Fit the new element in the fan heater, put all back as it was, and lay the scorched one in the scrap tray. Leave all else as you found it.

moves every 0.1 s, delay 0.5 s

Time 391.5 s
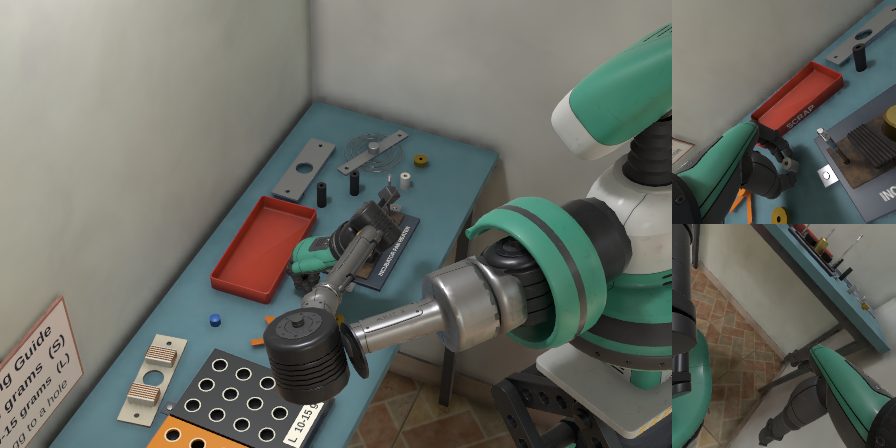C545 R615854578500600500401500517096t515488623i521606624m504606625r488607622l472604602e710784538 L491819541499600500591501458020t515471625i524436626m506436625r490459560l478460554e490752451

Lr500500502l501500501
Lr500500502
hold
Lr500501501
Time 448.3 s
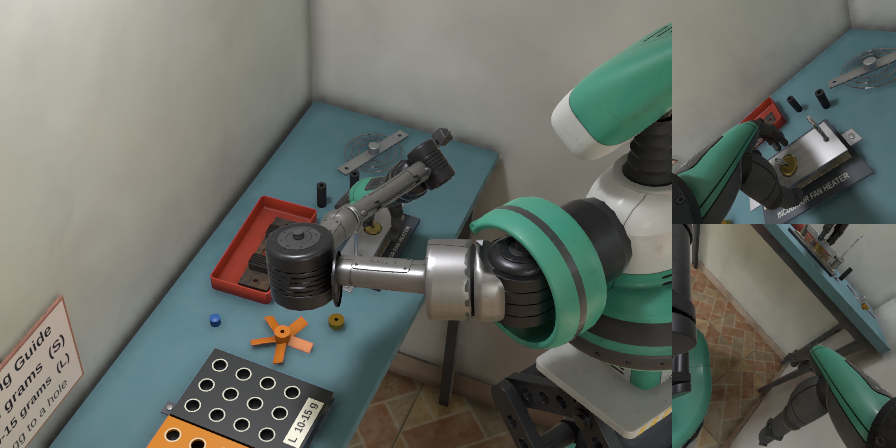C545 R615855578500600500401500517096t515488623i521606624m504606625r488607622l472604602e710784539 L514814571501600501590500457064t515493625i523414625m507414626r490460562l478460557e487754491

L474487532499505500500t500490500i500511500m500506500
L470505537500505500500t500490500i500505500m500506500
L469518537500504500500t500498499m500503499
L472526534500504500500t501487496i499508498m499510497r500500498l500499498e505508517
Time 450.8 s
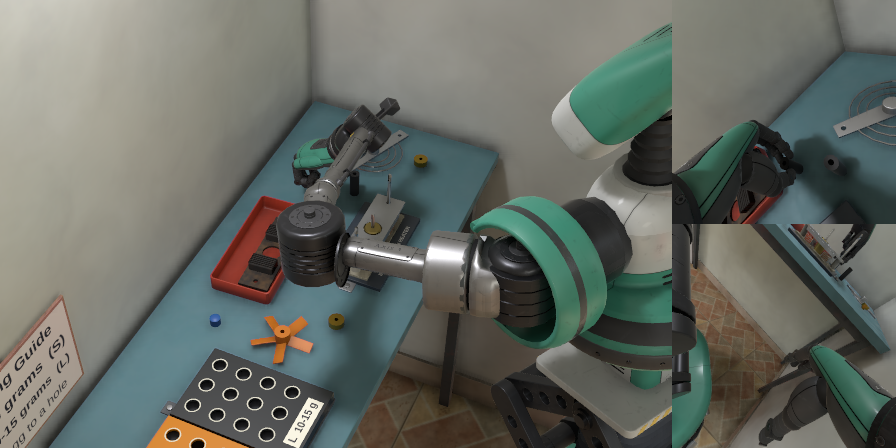C545 R615854578500600500401500517096t515488623i521606624m504606625r488607622l472604602e710784539 L492816598499600500582501443012t515467624i524440626m506440626r490460566l479461560e491755502

Lt501486496i498508498m499507497r500500497l501499497
Lt501488496r500500497
L500499499i498508497l500500498
L501495497r500500497l500500498
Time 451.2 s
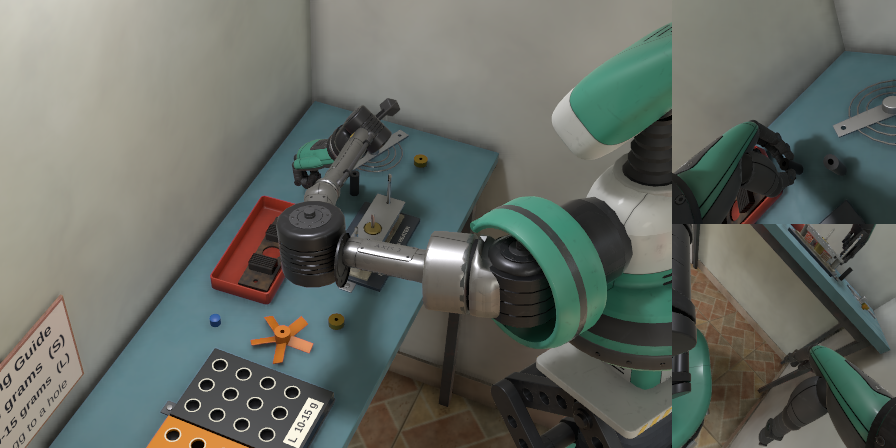C545 R615855578500600500401500517096t515488623i521606624m504606625r488607622l472604602e710784539 L492816598499600500582501443010t515467624i524442625m506442625r490460565l478461559e491755502

L503488493
L506478485t501487496r500499497l500499498
L508470478e492485481
L509466472t500487496r500499498l500499498
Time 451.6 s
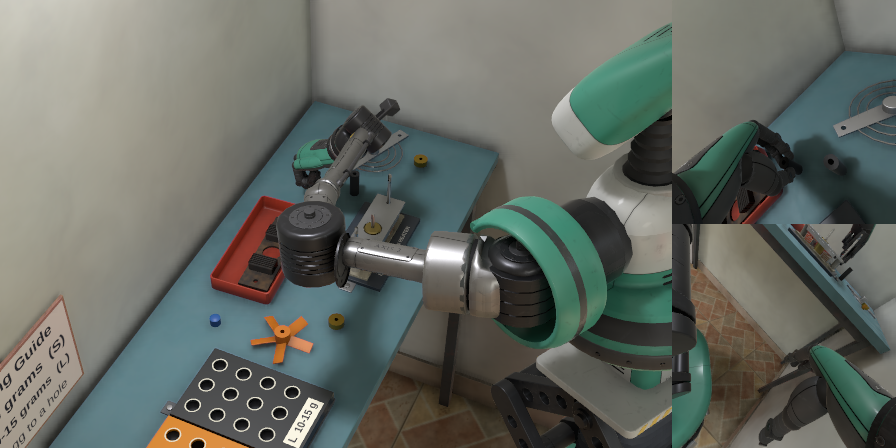C545 R615854578500600500401500517096t515488623i521606624m504606625r488607622l472604602e710784539 L492816598499600500582501443008t516465624i524442626m506442625r490460561l479460556e491755502

L511466468
L512467465
L513468463i499507498r500499499l500499499
L513470462
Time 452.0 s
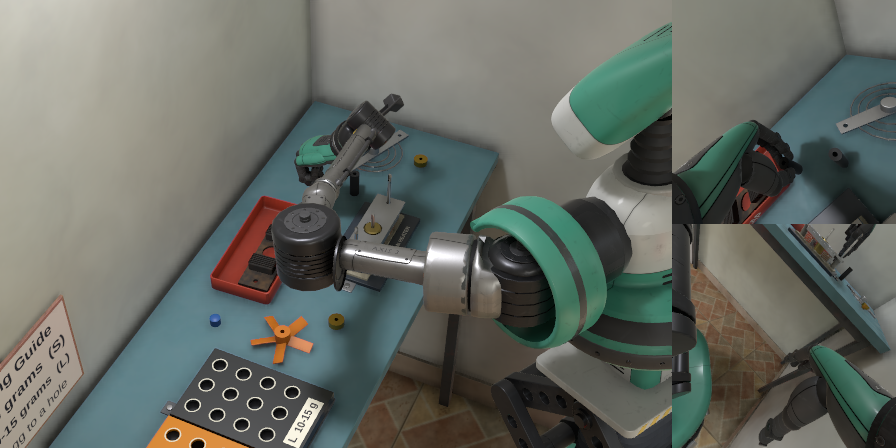C545 R615855578500600500401500517096t515488623i521606624m504606625r488607622l472604602e710784539 L493809594499600501582501443008t515465624i523442625m505442625r490460558l478459553e489753498

L514472461e498488470
L514476461r499498499e500488471
L513481462
L511491469
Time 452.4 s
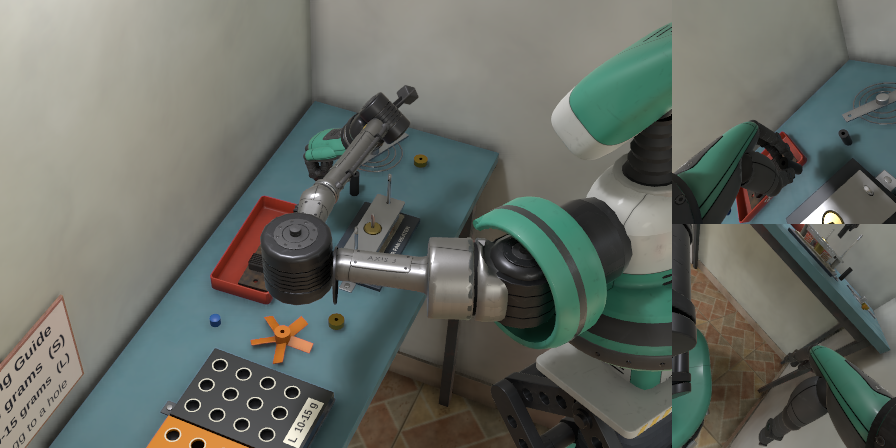C545 R615854578500600500401500517096t515488623i521606624m504606625r488607622l472604602e710784539 L498795579499600501582502443008t515465624i523442625m505442625r490459557l478459552e486747487

L508501478
L504508489
L501510497
L500506500
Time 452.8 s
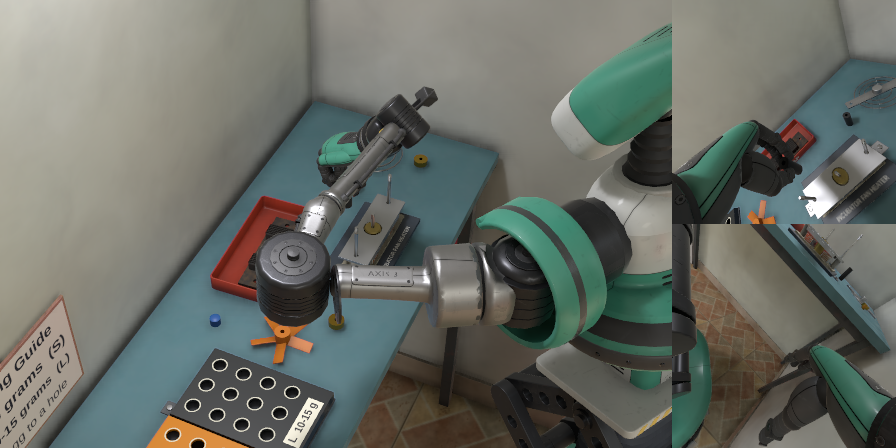C545 R615854578500600500401500517096t515488623i521606624m504606625r488607622l472604602e710784539 L504784563499600501582502443008t515465624i524442625m505442625r490457556l478458551e485742474

hold
hold
hold
hold
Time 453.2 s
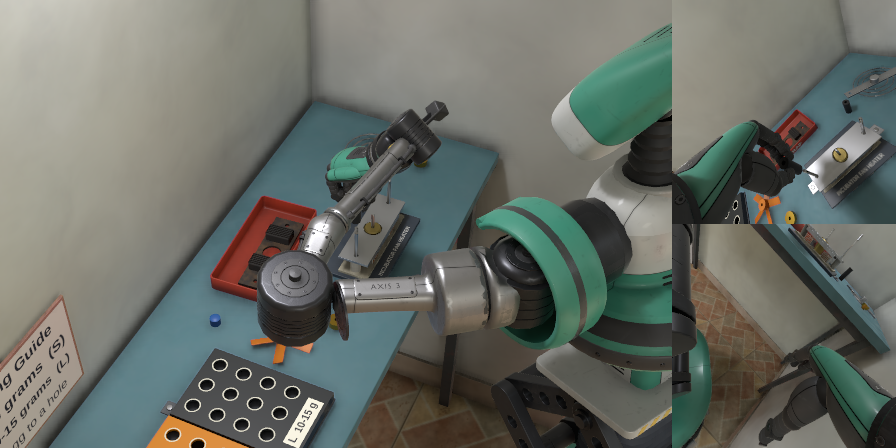C545 R615854578500600500401500517096t515488623i521606624m504606625r488607622l472604602e710784539 L507784555499600501582501443008t515465624i524442625m505442625r489457556l478458551e486742466

L500500500
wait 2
L501504500501500500500
L501507501502500500500
L501508501
L500507500
L500505500
hold
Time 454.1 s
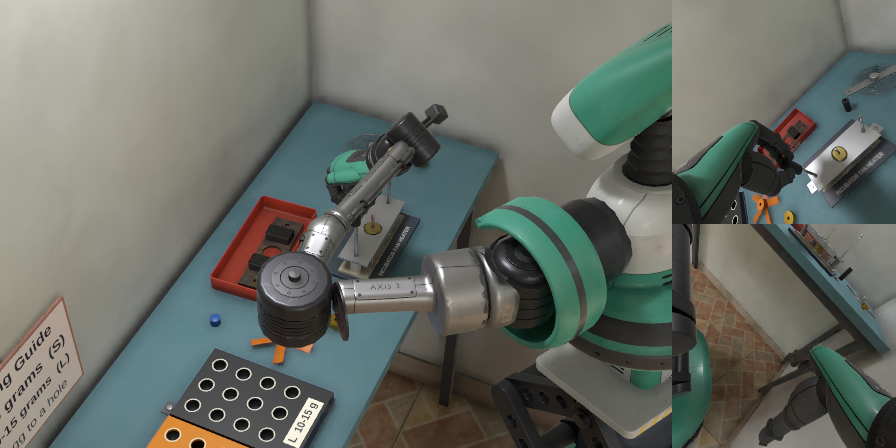C545 R615854578500600500401500517096t515488623i521606624m504606625r488607622l472604602e710784539 L507786555499600500582501443008t515465624i524442625m505442625r489457556l478458551e486743466

hold
hold
hold
L500505500m501505498
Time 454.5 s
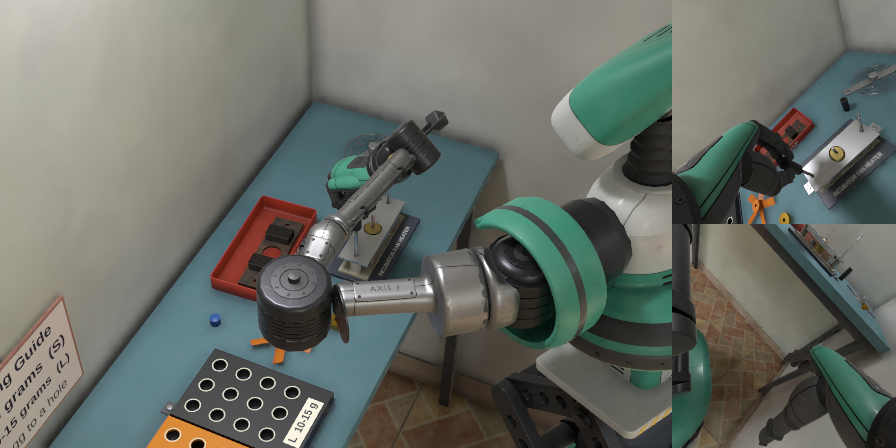C545 R615854578500600500401500517096t515488623i521606624m504606625r488607622l472604602e710784539 L507789555499600502582502443008t515465624i524442625m505442625r489457556l478458551e486744465

L500511500
L500519500
L500526500
L500526500
L500522499t501490497i499506498m499505498
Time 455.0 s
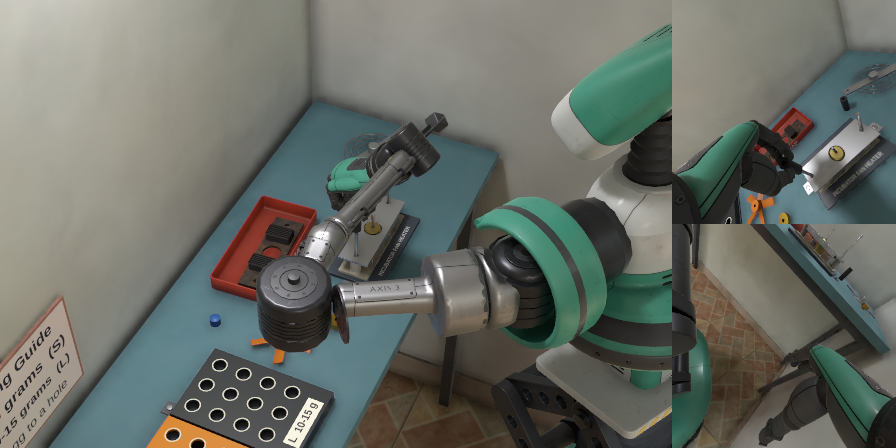C545 R615854578500600500401500517096t515488623i521606624m504606625r488607622l472604602e710784539 L507789555499600502582502443008t515465624i524442625m505442625r489457556l478458551e486744465

L500516499t500496499i500502499m500502499
L500510500t500501500i500499500m500499500
Lt500501500i500498500
L500501500t500502500i499498500m500498500
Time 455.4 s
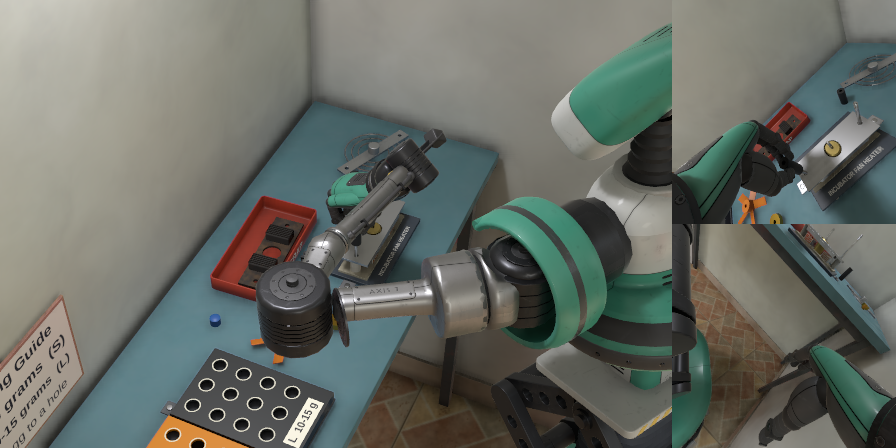C545 R615854578500600500401500517096t515488623i521606624m504606625r488607622l472604602e710784539 L507797555499600502582502443008t515465624i524442626m507441625r489457556l478458551e486747465

Lt500502500i500497500m500497500
Lt500504500i500496500m500495500
Lt500503500
Lt500501500i500497500r500502504l501502503
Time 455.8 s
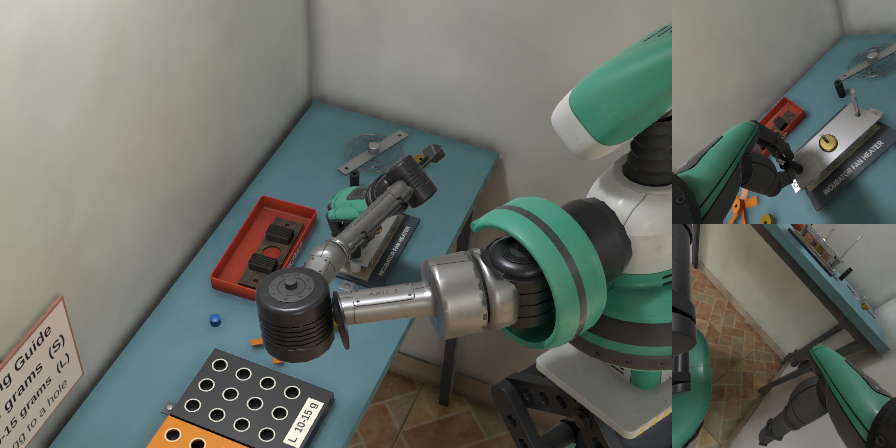C545 R615854578500600500401500517096t515488623i521606624m504606625r488607622l472604602e710784539 L507805555499600502582502443011t515467624i524441626m507441625r489457556l478458551e486750465

L501499500r500501503l500501503
L500493500t501500500r500502507l500501504e500495501
L500485500r500500504l500501502e499492498
L500474500m500501500r500501503l501502504e499490497
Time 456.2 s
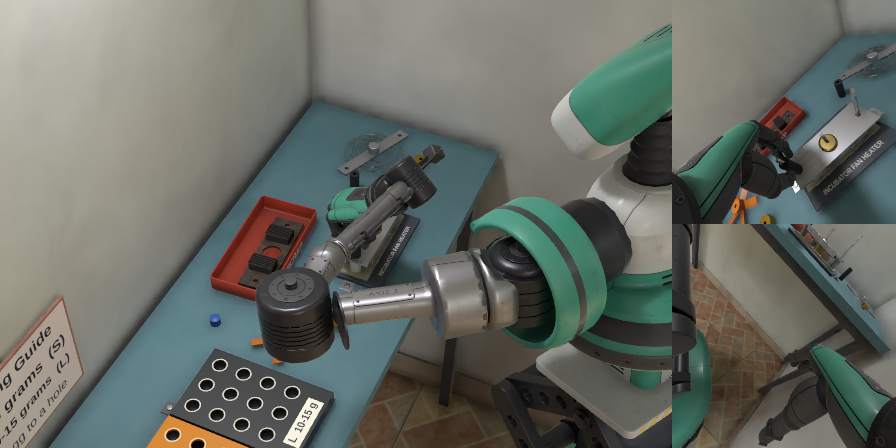C545 R615854578500600500401500517096t515488623i521606624m504606625r488607622l472604602e710784539 L507805555499600502582502443018t514470624i524437626m507437625r489457556l478458551e486750465

L500467501r500500502
L500472508r500500502l501501503
L500483518r500500502
L500495531r500500502l501500502
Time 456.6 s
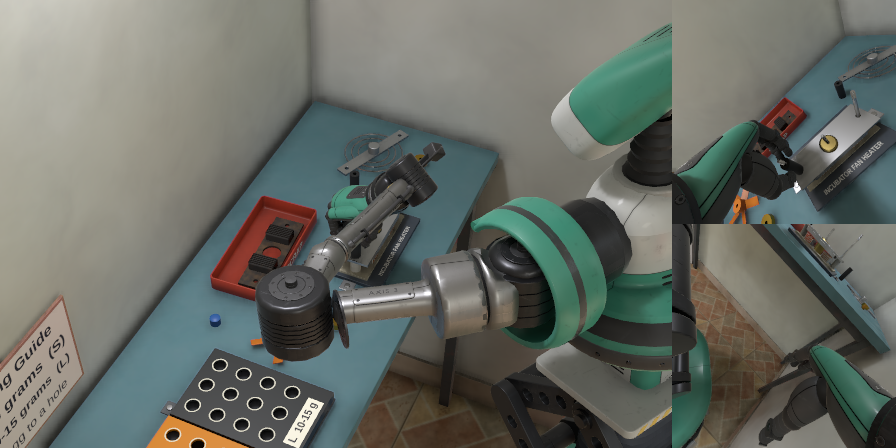C545 R615855578500600500401500517096t515488623i521606624m504606625r488607622l472604602e710784539 L507803555499600502582502443020t515470624i524435626m507435626r490459561l478459555e486749465

L500503542
L500508547r500501501l500500501
L501511548500500500500e505502545
L501514547e508502544
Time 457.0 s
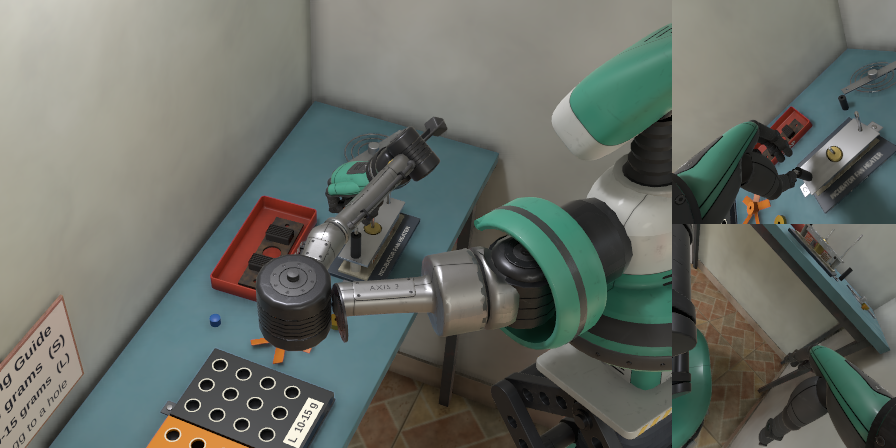C545 R615854578500600500401500517096t515488623i521606624m504606625r488607622l472604602e710784539 L507792556499600502582502443020t515471624i524435626m507436625r490459564l478461558e486745466

L500515547500500500500
L500518546
L500520544
L500522536
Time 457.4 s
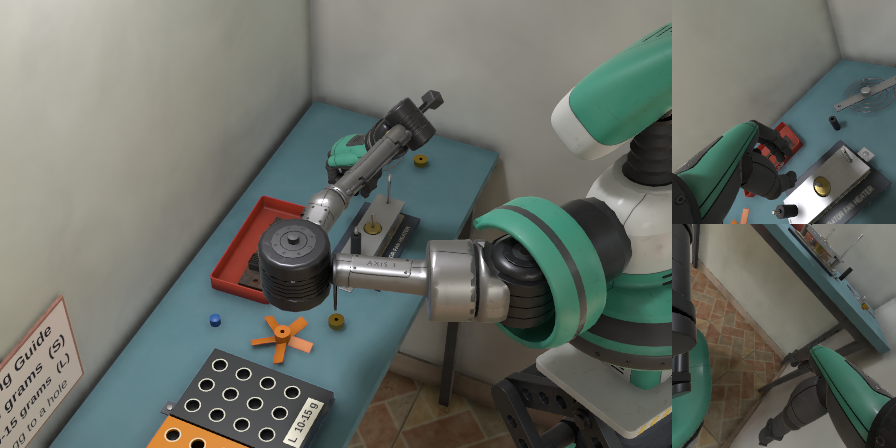C545 R615855578500600500401500517096t515488623i521606624m504606625r488607622l472604602e710784539 L507793576500600501582501443020t515471624i524435626m507436625r490460566l479461560e485746483

L500523527500500501500
L500519514i500501500
L499513504e502503502
L499506500
